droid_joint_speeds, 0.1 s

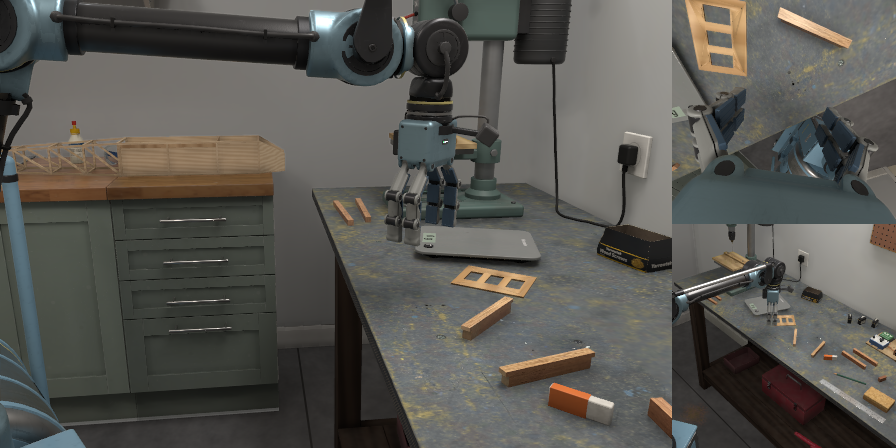R joints -61 17 93 -1 90 46, 600 596 111, 0 -1 -100, 25 -97 1, 106. Camera 1149 -34 354, -73 62 -28, 64 76 0

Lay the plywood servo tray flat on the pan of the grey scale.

[-0.06, 0.49, -0.06, 0.08, 0.03, -0.12, 0.12]
